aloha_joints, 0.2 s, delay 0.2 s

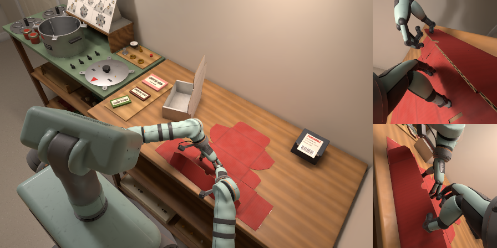R joints 18 14 -24 111 42 -81 22, 458 -65 57, 19 8 -98, 79 58 20, 25, tips 14 13 90, 13 66 91, 5 37 62. L joints 48 19 -40 67 90 -75 -35, 518 24 14, 11 0 -99, -5 100 -1, 74, tips 12 4 105, 17 -82 106, 3 -82 105. Torso joints 325. Base. Camera -64 -301 1005, 52 42 -75, 65 -76 4
[0.844, 0.335, -0.692, 1.169, 1.576, -1.314, -0.614, 0.92, 0.012, 0.004, 0.105, 0.017, -0.082, 0.106, 0.003, -0.082, 0.105, 0.312, 0.244, -0.418, 1.934, 0.732, -1.406, 0.380, 0.31, 0.014, 0.013, 0.090, 0.013, 0.066, 0.091, 0.005, 0.037, 0.062, 0.325, 0.000, 0.000, 0.000]

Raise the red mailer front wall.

[0.847, 0.321, -0.698, 1.135, 1.567, -1.308, -0.633, 0.72, 0.013, -0.002, 0.106, 0.018, -0.078, 0.107, 0.003, -0.080, 0.105, 0.361, 0.244, -0.414, 1.832, 0.743, -1.362, 0.347, 0.30, 0.012, 0.014, 0.089, 0.013, 0.066, 0.091, 0.005, 0.037, 0.062, 0.324, 0.000, 0.000, 0.000]
